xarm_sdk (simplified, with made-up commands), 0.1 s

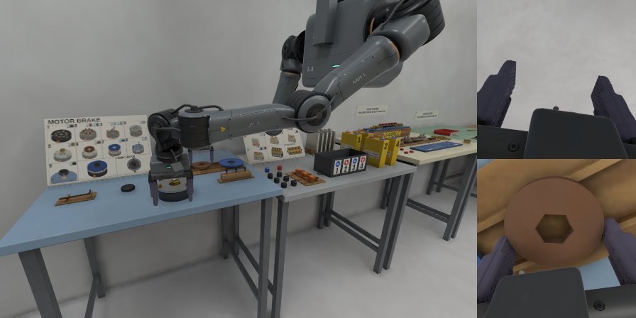R 456 -403 871, -1 0 -100, 97 -24 0, 93. L 640 87 945, 0 -12 -99, -100 9 -1, 82. Base. Camera 674 676 1238, -35 -89 -31, -93 36 0
right.set_servo_cartesian([456.1, -403.1, 870.8, -179.7, 0.2, 76.1])
right.set_gripper_position(841)
left.set_servo_cartesian([640.2, 86.8, 944.9, -179.3, -7.0, -95.3])
left.set_gripper_position(739)
base.move(0.0, 0.0, 0.0)

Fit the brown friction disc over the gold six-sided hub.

right.set_servo_cartesian([456.1, -403.1, 883.8, -179.7, 0.1, 76.1])
right.set_gripper_position(751)
left.set_servo_cartesian([640.3, 87.1, 944.9, -179.3, -7.0, -95.3])
base.move(0.0, -0.1, 0.0)
